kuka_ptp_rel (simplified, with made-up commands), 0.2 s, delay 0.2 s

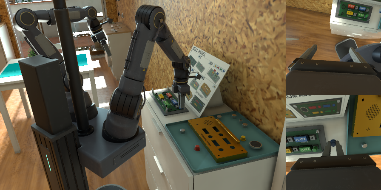R joints -29 27 -36 114 -7 42 35, 404 -235 888, 0 0 -100, -57 -82 1, 16. L joints 1 -15 13 111 -11 72 -19, 336 212 1123, 27 -15 -95, -50 -86 0, 110. Torso joints 486. Base. Camera -556 -875 1493, 66 62 -43, 66 -75 -7

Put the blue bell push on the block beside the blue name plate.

R: PTP_REL {A1 -0.22, A2 3.64, A3 1.46, A4 -3.70, A5 1.39, A6 0.71, A7 1.43}
R: GRIP(0.0)
L: PTP_REL {A1 -0.01, A2 -0.08, A3 0.01, A4 0.04, A5 0.01, A6 0.02, A7 0.01}
